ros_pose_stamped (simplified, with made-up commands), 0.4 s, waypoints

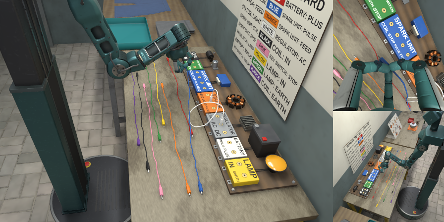R 475 129 130, 36 19 -91, 51 -86 2, 1, tips 0 -5 133, 9 5 137, -9 5 137. Base. Camera 233 -894 755, 13 75 -65, 99 -14 3
pose: {position: {x: 0.4753, y: 0.1292, z: 0.1302}, orientation: {x: -0.943, y: -0.260, z: -0.203, w: 0.046}}
gripper: {position: 0.0006}
thumb: {thumb_x: 0.0000, thumb_y: -0.0051, thumb_z: 0.1332}
index: {index_x: 0.0089, index_y: 0.0051, index_z: 0.1374}
middle: {middle_x: -0.0091, middle_y: 0.0053, middle_z: 0.1373}
base: {forward: 0.0000, left: 0.0000, turn_left: 0.000}

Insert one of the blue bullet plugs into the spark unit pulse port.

pose: {position: {x: 0.4984, y: 0.1313, z: 0.1469}, orientation: {x: -0.894, y: -0.342, z: -0.285, w: -0.053}}
gripper: {position: 0.0000}
thumb: {thumb_x: 0.0000, thumb_y: 0.0029, thumb_z: 0.1272}
index: {index_x: -0.0086, index_y: -0.0049, index_z: 0.1217}
middle: {middle_x: 0.0083, middle_y: -0.0047, middle_z: 0.1216}
